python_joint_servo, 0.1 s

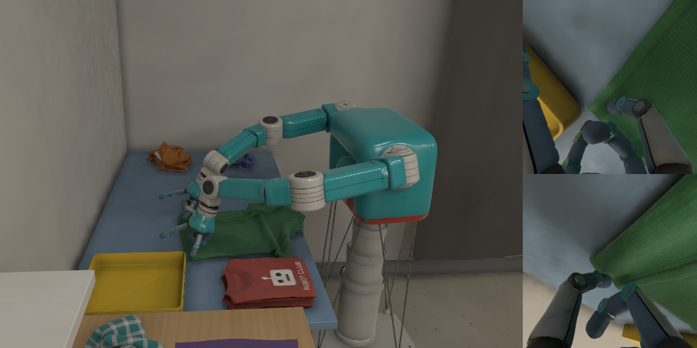R joints 90 9 -84 40 70 -56 -31, 682 -5 32, 52 7 -85, 0 100 8, 33, tips 0 -6 120, -17 0 79, 0 40 123, -98 0 106. L joints 84 40 -83 66 -104 66 -43, 653 220 25, 34 6 -94, -1 -100 -6, 28, tips 0 6 120, 99 0 106, 0 -35 123, 17 0 79. Torso joints 354. Base. Camera 635 1449 786, -14 -91 -38, -99 13 4
right.servo_j([1.565, 0.164, -1.467, 0.700, 1.218, -0.973, -0.549])
right.gripper.move(0.033)
right.move_thumb(0.000, -0.006, 0.120)
right.move_index(-0.017, 0.000, 0.079)
right.move_middle(0.000, 0.040, 0.123)
right.move_ring(-0.098, 0.000, 0.106)
left.servo_j([1.458, 0.696, -1.443, 1.147, -1.822, 1.147, -0.759])
left.gripper.move(0.028)
left.move_thumb(0.000, 0.006, 0.120)
left.move_index(0.099, 0.000, 0.106)
left.move_middle(0.000, -0.035, 0.123)
left.move_ring(0.017, 0.000, 0.079)
torso.move(0.354)
base.move(0.000, 0.000, 0.000)

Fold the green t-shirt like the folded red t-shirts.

right.servo_j([1.541, 0.165, -1.458, 0.697, 1.216, -0.935, -0.562])
right.move_index(-0.017, 0.000, 0.080)
left.servo_j([1.444, 0.687, -1.448, 1.137, -1.830, 1.132, -0.759])
left.move_index(0.098, 0.000, 0.106)
left.move_ring(0.017, 0.000, 0.080)
